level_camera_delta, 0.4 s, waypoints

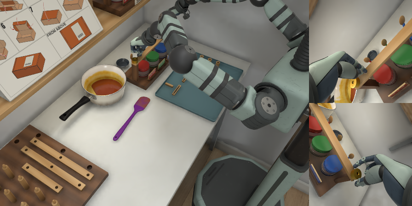R 94 820 1206, 1 100 -1, -96 1 28, 11, tips -3 22 105, 28 54 106, 6 37 58, -8 34 53. L -39 826 1003, -1 100 0, 84 1 -54, 0, tips 7 -43 102, 15 -36 103, 5 -36 61, -8 -34 55. Base. Camera 971, 3 76 65, 100 -3 0

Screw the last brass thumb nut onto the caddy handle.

R499500500500500500489t510511500i493489497m500500499r500500499 L500504498499500500500t506506503i499495502m500500500r500500500 B500500500
